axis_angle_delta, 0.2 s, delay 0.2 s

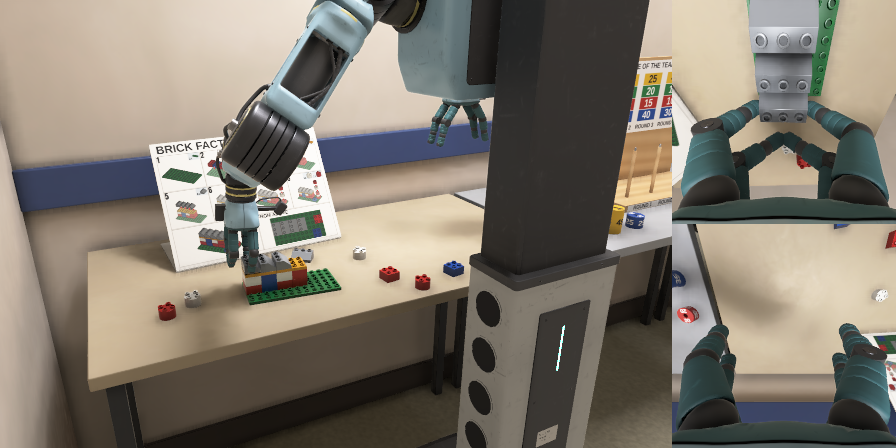R 366 -187 257, 0 0 -100, 0 100 0, 112, tips 19 -66 131, 19 66 131, -19 66 131, -19 -66 131. L 295 391 72, 3 9 -100, -99 12 -2, 41, tips 18 28 131, 19 -29 131, -19 -6 124, -19 5 124. Base. Camera -667 616 510, 85 -39 -35, -42 -91 -2

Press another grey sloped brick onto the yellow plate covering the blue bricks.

right position: 0.0 0.0 0.0
left position: -0.2 -0.1 -1.3; rotation: 0.66 0.75 0.09 0.2; gripper: 2.6; thumb: 0.0 -2.6 -0.9; index: 0.0 4.0 -1.7; middle: 0.0 1.1 -0.7; ring: 0.0 -1.1 -0.7
base: 0.0 0.0 0.0
